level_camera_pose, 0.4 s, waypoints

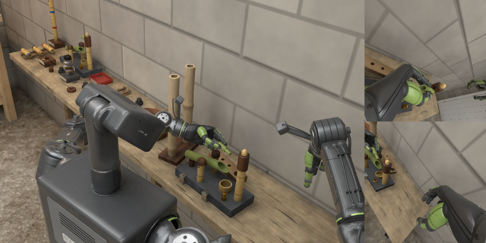R 364 660 799, -2 100 -3, 43 4 90, 46, tips 15 16 124, 24 77 125, 6 77 125, -10 40 66, -22 39 60. L 160 754 1060, 59 7 -80, -77 -24 -59, 9, tips 15 -29 124, 24 -52 126, 6 -55 125, -10 -42 59, -22 -41 54. Base. Camera 971, 2 53 85, 100 -4 0
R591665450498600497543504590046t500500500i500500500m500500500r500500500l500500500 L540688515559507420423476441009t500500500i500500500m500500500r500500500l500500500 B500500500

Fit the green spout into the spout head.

Ri500501500 L545692516559500419422476443000t500494498i499503499m500503498
